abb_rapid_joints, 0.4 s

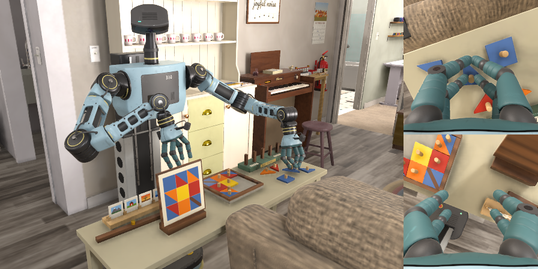R joints 34 43 -40 136 49 -103 131, 407 -135 934, 33 14 -93, 38 -93 0, 69, tips 19 -43 131, 19 43 131, -19 43 131, -19 -43 131. L joints 36 48 -33 80 -122 73 -96, 583 355 825, 34 -12 -93, -34 -94 0, 0, tips 19 7 130, 19 -5 130, -19 -11 132, -19 13 132. Torso joints 679. Base. Camera 1298 -841 1407, -70 64 -31, 68 74 0
T_ROB_R: MoveAbsJ [34.3,43.1,-39.9,136.0,49.3,-103.3,130.9], vmax, fine, tool0;
T_ROB_R: g_MoveTo 69.1;
T_ROB_R: Set_thumb [18.6,-42.6,130.9];
T_ROB_R: Set_index [18.6,42.7,131.0];
T_ROB_R: Set_middle [-18.6,42.6,131.2];
T_ROB_R: Set_ring [-18.6,-43.1,131.0];
T_ROB_L: MoveAbsJ [36.2,48.1,-33.0,80.4,-121.8,73.1,-96.4], vmax, fine, tool0;
T_ROB_L: g_MoveTo 0.0;
T_ROB_L: Set_thumb [18.6,7.4,130.5];
T_ROB_L: Set_index [18.6,-5.4,130.5];
T_ROB_L: Set_middle [-18.6,-10.8,131.9];
T_ROB_L: Set_ring [-18.6,13.2,131.6];
Set_torso [679.3];
Set_base [0.0,0.0,0.0];

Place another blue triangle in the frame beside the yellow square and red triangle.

T_ROB_R: MoveAbsJ [34.3,43.0,-39.9,136.0,49.4,-103.4,130.9], vmax, fine, tool0;
T_ROB_R: g_MoveTo 69.3;
T_ROB_R: Set_index [18.6,43.0,130.6];
T_ROB_R: Set_middle [-18.6,43.2,130.8];
T_ROB_R: Set_ring [-18.6,-43.2,130.9];
T_ROB_L: MoveAbsJ [34.4,48.1,-33.2,98.6,-127.5,81.9,-76.6], vmax, fine, tool0;
T_ROB_L: g_MoveTo 0.2;
T_ROB_L: Set_thumb [18.6,5.0,129.4];
T_ROB_L: Set_index [18.6,-1.5,128.8];
T_ROB_L: Set_middle [-18.6,-3.0,128.8];
T_ROB_L: Set_ring [-18.6,5.7,128.7];
Set_base [-0.1,0.2,0.0];
